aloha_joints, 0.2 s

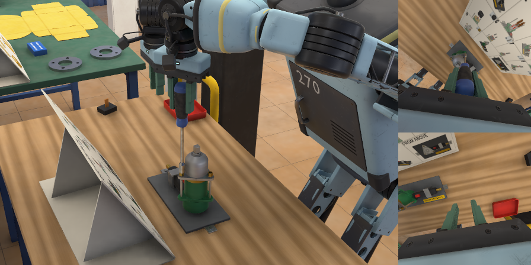R joints 115 58 -85 116 95 -97 59, 433 -274 212, 0 0 -100, -1 -100 0, 30. L joints 139 9 -104 80 118 -87 102, 490 3 306, 0 1 -100, 57 -82 -1, 29. Torso joints 451. Base. Camera 924 926 849, -39 -76 -51, -89 45 2
[2.427, 0.153, -1.808, 1.399, 2.067, -1.522, 1.778, 0.26, 2.000, 1.014, -1.477, 2.032, 1.661, -1.687, 1.031, 0.27, 0.451, 0.000, 0.000, 0.000]

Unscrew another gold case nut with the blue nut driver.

[2.471, 0.135, -1.882, 1.395, 2.127, -1.471, 2.240, 0.00, 2.003, 1.013, -1.475, 2.029, 1.662, -1.690, 1.030, 0.27, 0.449, 0.000, 0.000, 0.000]
